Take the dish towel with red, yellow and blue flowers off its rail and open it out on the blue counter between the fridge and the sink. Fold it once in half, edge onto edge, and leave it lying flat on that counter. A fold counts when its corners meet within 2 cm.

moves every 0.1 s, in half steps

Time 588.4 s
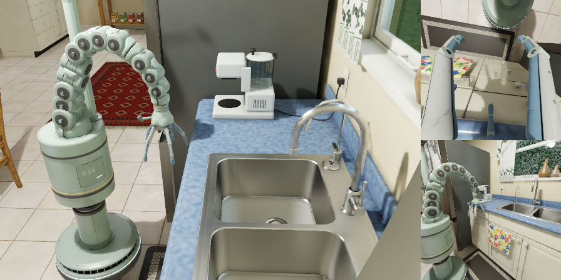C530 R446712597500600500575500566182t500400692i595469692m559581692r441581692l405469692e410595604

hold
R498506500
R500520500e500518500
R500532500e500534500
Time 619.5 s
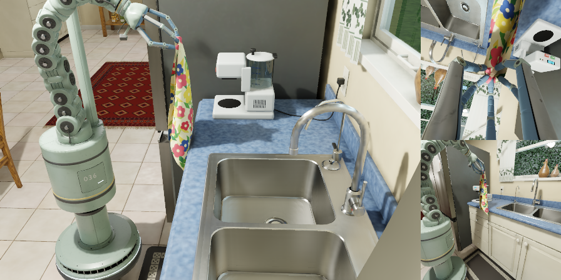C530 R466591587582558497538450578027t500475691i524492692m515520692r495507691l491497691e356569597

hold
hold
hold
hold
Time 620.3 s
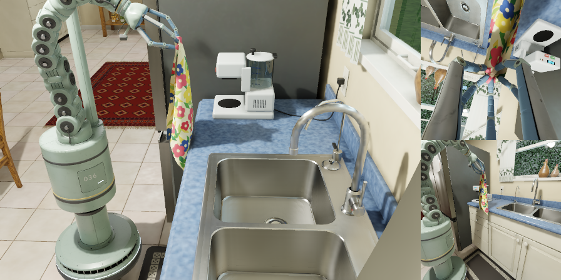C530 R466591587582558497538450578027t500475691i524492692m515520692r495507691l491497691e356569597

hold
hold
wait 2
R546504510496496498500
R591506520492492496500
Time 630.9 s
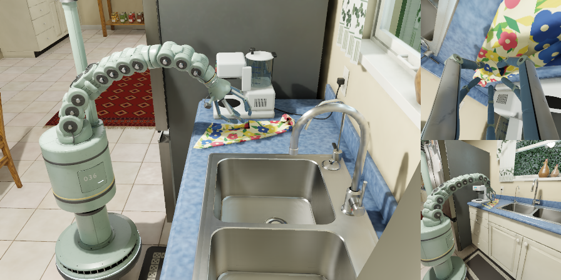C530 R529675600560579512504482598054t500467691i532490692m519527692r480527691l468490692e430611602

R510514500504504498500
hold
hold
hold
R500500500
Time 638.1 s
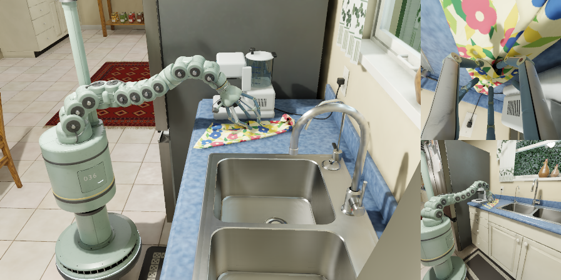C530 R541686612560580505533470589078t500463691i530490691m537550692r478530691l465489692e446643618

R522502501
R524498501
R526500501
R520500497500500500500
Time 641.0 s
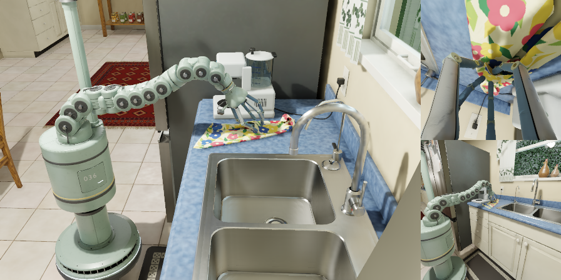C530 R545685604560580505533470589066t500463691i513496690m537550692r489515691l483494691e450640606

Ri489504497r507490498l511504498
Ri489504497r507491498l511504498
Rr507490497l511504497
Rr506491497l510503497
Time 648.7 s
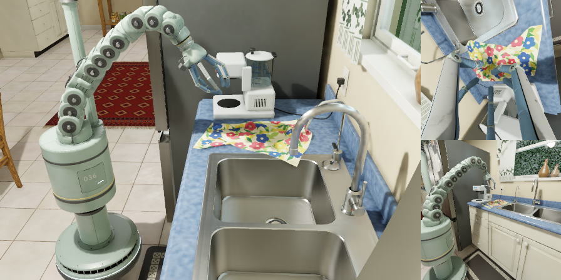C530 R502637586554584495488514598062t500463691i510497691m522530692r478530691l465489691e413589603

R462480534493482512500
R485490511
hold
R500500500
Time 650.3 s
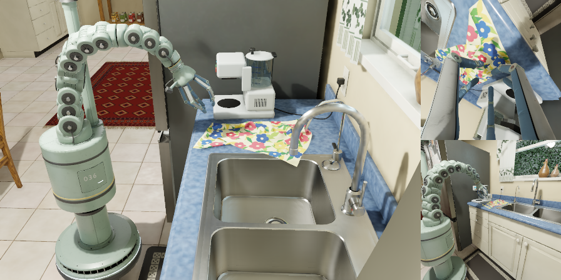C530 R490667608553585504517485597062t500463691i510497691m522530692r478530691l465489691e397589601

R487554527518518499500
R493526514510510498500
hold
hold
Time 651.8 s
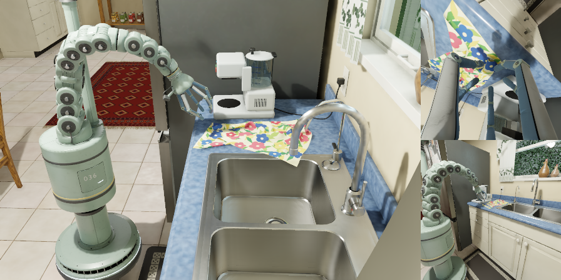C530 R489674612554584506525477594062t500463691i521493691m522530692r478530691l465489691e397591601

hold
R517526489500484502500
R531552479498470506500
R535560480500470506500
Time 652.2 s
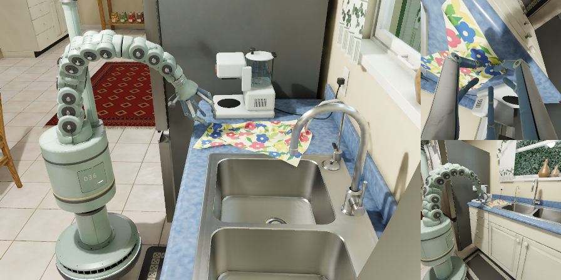C530 R493681610551585513513478597062t500463691i521493691m522530692r478530691l465489691e402596596

R526548491498478502500
R522538499498488500500
R522526505
R520514509
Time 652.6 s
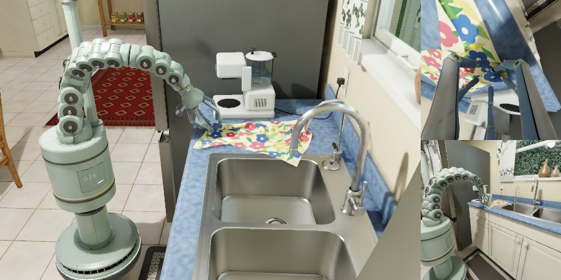C530 R497688610549586516505478597062t500463691i521493691m522530692r478530691l465489691e409603593

R520506509
R522500507
R522498505
R524498507
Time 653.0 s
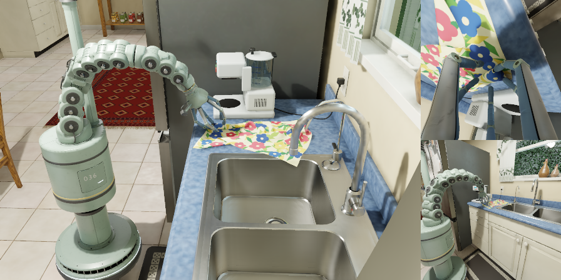C530 R502688611549586516506478597062t500463691i521493691m522530692r478530691l465489691e413605596

R522500507
R514502505
hold
hold
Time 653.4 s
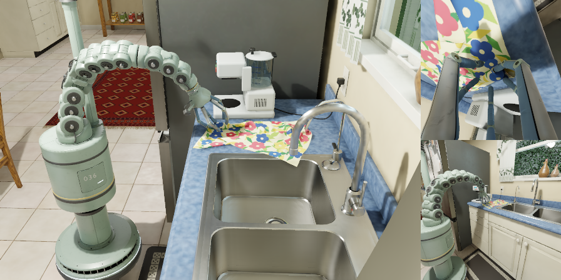C530 R504688612549586516506479598062t500463691i521493691m522530692r478530691l465489691e415606598

hold
Ri493502502r506492501l509503501
R500500500i489504498r506492500
Ri487504497r507491500l510503500
Ri486505495r507490498l512504498
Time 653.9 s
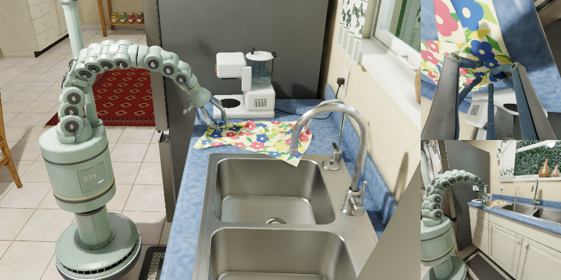C530 R504688612549586516506479598055t500463691i510497690m522530692r484521692l474492692e415606598

Ri488504496r507490498l512504498
Rr507490498l511504498
Ri496501499r507491498l511504498
Rr507491498l511504498
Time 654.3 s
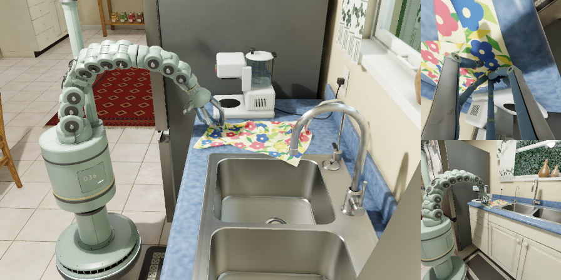C530 R504688612549586516506479598045t500463691i500500687m522530692r493510690l488496690e415606598

Rr507490497l511504497
Rr508489496l513504496
hold
hold
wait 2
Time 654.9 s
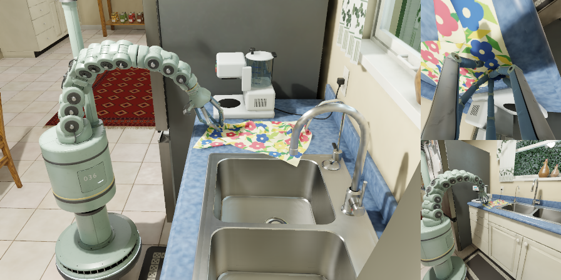C530 R504688612549586516506479598043t500463691i503499688m522530692r495507691l492497691e415606598

R490478510500504502500
R477460519500510502500
R469460527500512502500
R467478528500510504500
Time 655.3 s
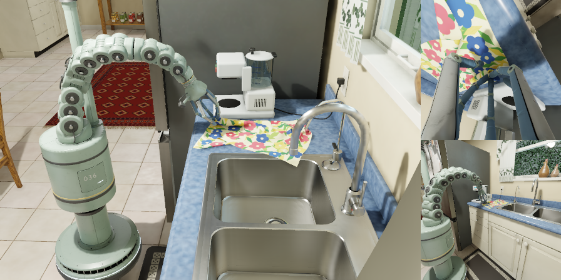C530 R499682616549586512512479597043t500463691i504499688m522530692r495507691l492497691e411600601

R464490534500510504500
R460496538500510502500
R458502540500512502500
R458502536502512502500
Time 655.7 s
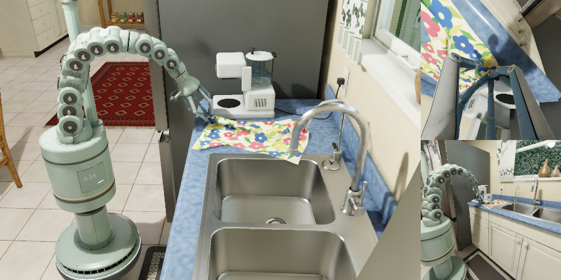C530 R491682624549587508521480596043t500463691i504499688m522530692r495507691l492497691e405594608

R460506532502508504500
R467508526500506504500
R469516527500506504500
R471522523500508502500
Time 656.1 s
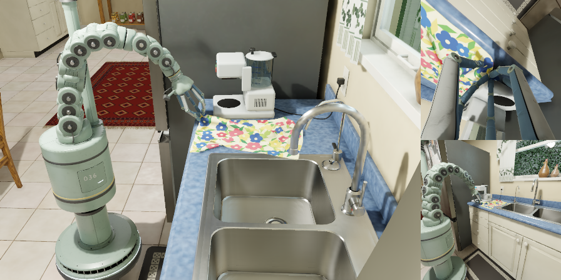C530 R484684629548588505527480594043t500463691i504499688m522530692r495507691l492497691e401592614

R471526517500508502500
R473530513502506502500
R486518507
hold
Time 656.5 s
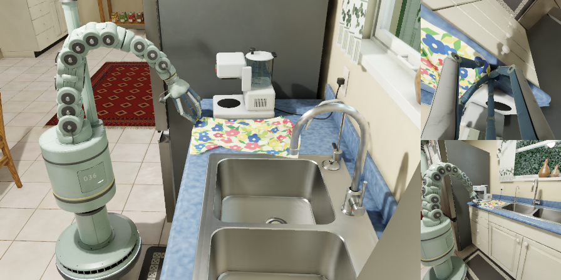C530 R480689631547588503530480593043t500463691i504499688m522530692r495507691l492497691e399592619

hold
hold
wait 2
Ri507498503r496506499l493498499
hold
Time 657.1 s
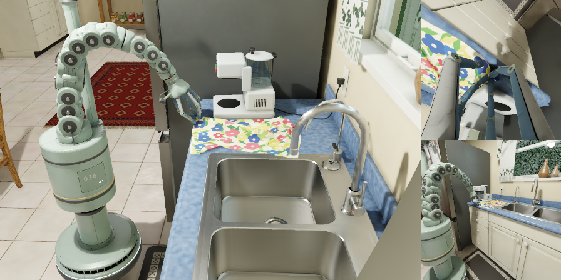C530 R479689631547588504530480593043t500463691i505498689m522530692r495507690l492497690e399592618

Rr495507500l492497500
Rr494509501l490497501
Rr493509501l489496501
Rr493509501l489496501
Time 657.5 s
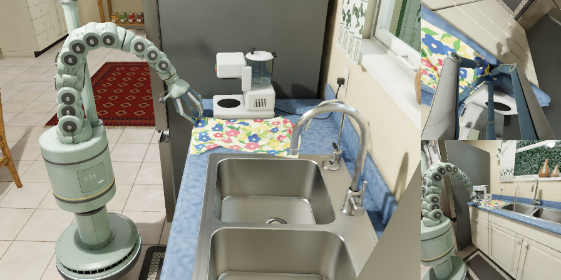C530 R479689631547588504530480593052t500463691i510497691m522530692r487519690l479493690e399592618

Rr493510501l489496501
Rr493510500l488496500
Rr495507500l491497500
hold
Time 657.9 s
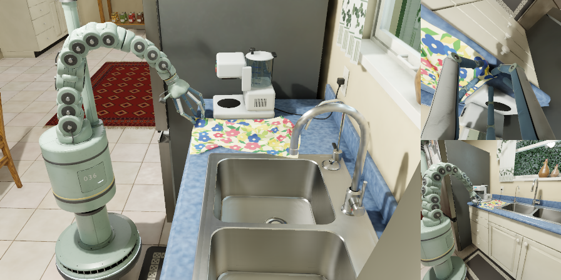C530 R479689631547588504530480593062t500463691i510497691m522530692r478530691l464488691e399592618

hold
hold
R477502511
R457504522
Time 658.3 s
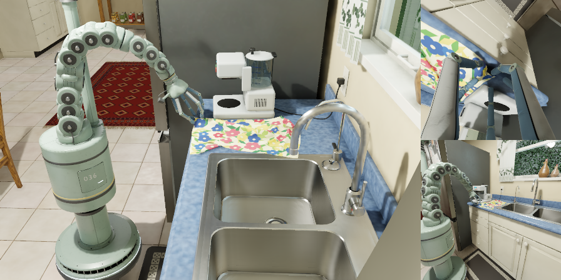C530 R476689633547588504530480593063t500463691i510497691m522530692r477531691l463488691e398592619

R453502516
R466494498498498502500
R473462479494492502500
R480430465490486502500
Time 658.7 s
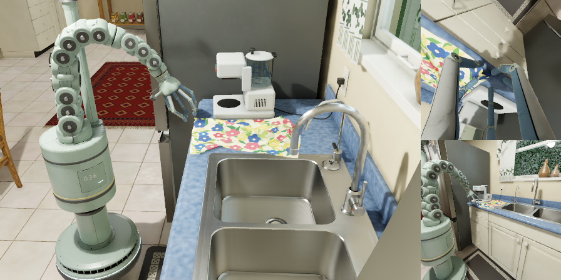C530 R469684631547588503527483595063t500463691i510497691m522530692r477531691l463488691e390589619

R492412456486482503500
R504408452486480503500
R518410449486478501500
R529416445484478501500
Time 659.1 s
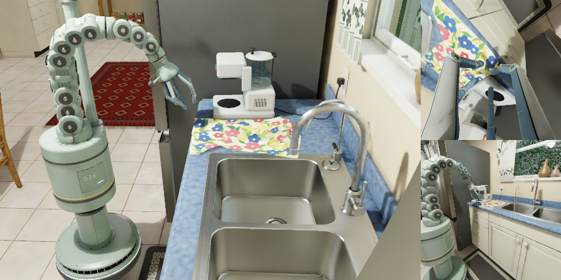C530 R470666621546589501512492599063t500463691i510497691m522530692r477531691l463488691e385583610

R537424442484478501500
R541426440484478499500
R543432436486480499500
R545436436484480499500
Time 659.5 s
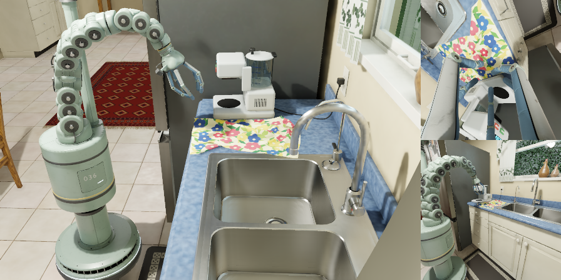C530 R478651608545589500496502600063t500463691i510497691m522530692r477531691l463488691e390581604

R545438434484480499500
R543442434486482497500
R543452440488484497500
R539460444488486497500e558516509
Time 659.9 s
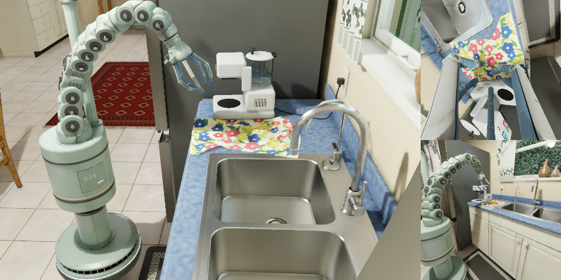C530 R487639595546589499483511598063t500463691i510497691m522530692r477531691l463488691e401583604

R536468458490488498500e554518507
R521484473e534514502
Re510506500
R500500500498500500500
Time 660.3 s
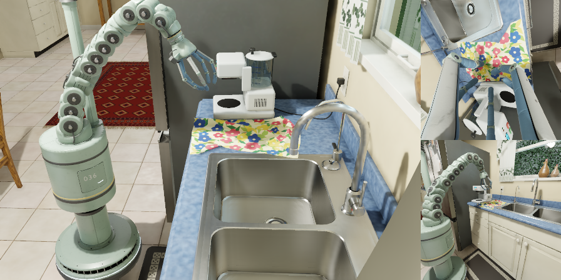C530 R491635590547588497479514597063t500463691i510497691m522530692r477531691l463488691e408586605

hold
Rt500503500i504499500m502503499r498502500l498499500
Rt500506503i507498498
Rt500511501i507498499m502503500
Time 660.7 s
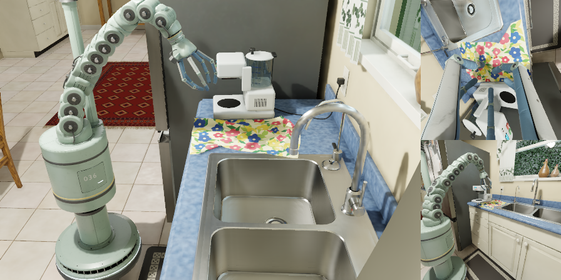C530 R491636590547588497479515597063t500468693i515495690m524533691r476533691l461487691e408586605

Rt500514499i509497500
Rt500517497i511496501
Rt500515497i511496501
Rt500514497i512496501
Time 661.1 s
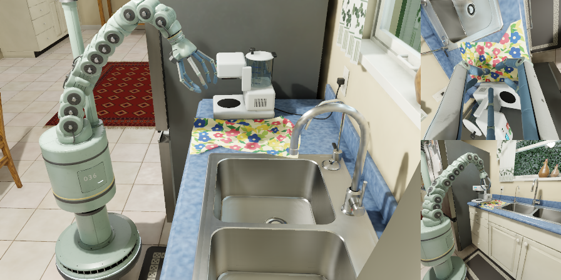C530 R491636590547588497479515597050t500489690i528491691m524534692r476533691l461487691e408586605

Rt500514497i512496501
Rt500514496i509497500
hold
Rt500504499
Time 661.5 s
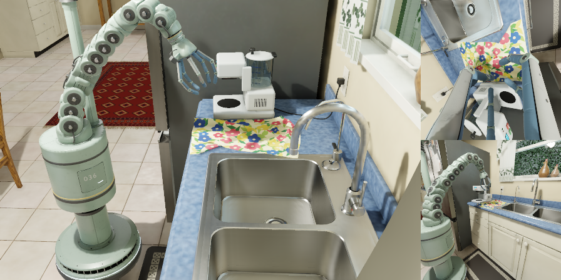C530 R491636590547588497479515597046t500505686i539487691m524534692r476533691l461487691e408586605

hold
hold
R504504500502504498500
R528522493512522495500
R553542484522540491500
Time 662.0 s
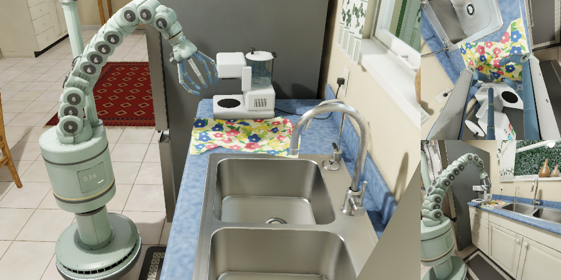C530 R493637590548588497485512598046t500505686i539487691m524534692r476533691l461487691e409587605

R569554481529550489500
R567554481531554487500
R565552483531554487500
R563552483531554487500
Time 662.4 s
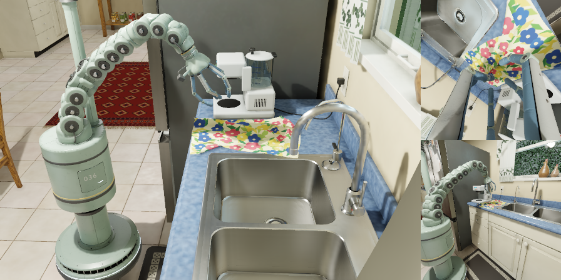C530 R507648585553585496522490597046t500505686i539487691m524534692r476533691l461487691e418596604

R561554487529554487500
R559550483529554487500e543562516
R559546485531554485500e549572520
R557546485531554485500
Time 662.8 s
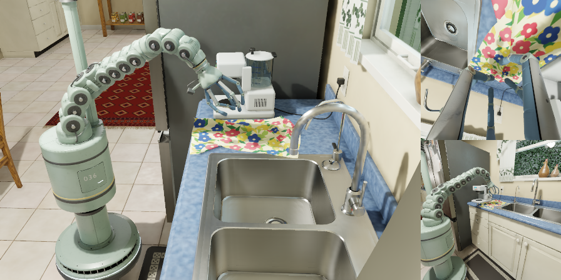C530 R520659582558581493555467577046t500505686i539487691m524534692r476533691l461487691e428610606

R555542485531552483500
R557544485531550483500
R557540485533550484500
R555540485533550484500
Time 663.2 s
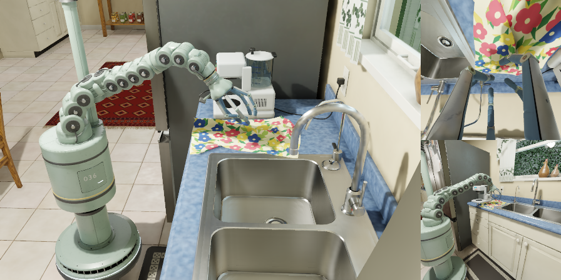C530 R532668579563577489573447542046t500505686i539487691m524534692r476533691l461487691e437622607

R551540484533550482500
R545542488531550481500
R538540492531550483500
R532542494531548483500
